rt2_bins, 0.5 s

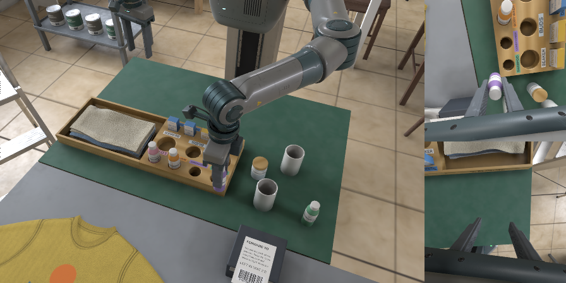R 429 -262 928, 0 0 -100, -18 -98 0, 66. L 780 176 879, 0 1 -100, -100 -4 0, 31. Camera 1239 329 1579, -61 -24 -76, -38 92 2

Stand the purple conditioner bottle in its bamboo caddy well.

0 128 128 128 128 128 128 123 102 72 121 128 128 128 199
